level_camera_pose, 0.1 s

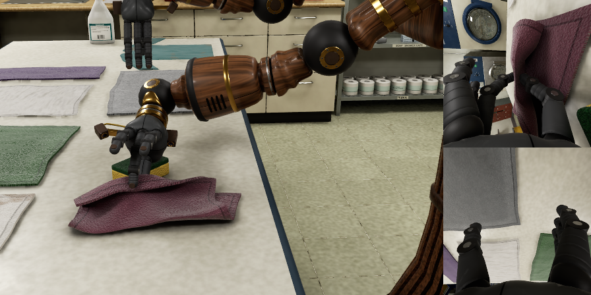R -201 279 1320, 0 100 0, 8 0 -100, 126, tips 0 -75 145, 23 74 147, 0 74 147, -23 74 147. L -146 381 804, -8 34 -94, -2 94 34, 1, tips 0 12 143, 23 -77 145, 0 -7 147, -23 -78 145. Camera 433, 0 37 93, 100 1 0
R450570580500600500508500400126t500500500i500500500m500500500r500500500 L464595451492534406498594534001t500500500i500500500m500500500r500500500

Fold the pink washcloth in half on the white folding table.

L464595451492534406498594534000t500472484m500545463r500499499
